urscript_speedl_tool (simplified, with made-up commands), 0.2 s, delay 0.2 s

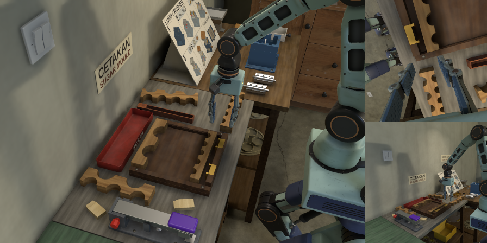R 152 789 933, 0 100 -1, -95 0 31, 54. Base. Camera 881, 2 65 76, 100 -3 0

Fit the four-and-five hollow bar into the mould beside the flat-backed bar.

speedl(in_tool([-0.140, -0.017, 0.044, 0.00, 0.00, 0.00]), a=5)
rq_move(156)
set_base([0.000, 0.000, 0.00])
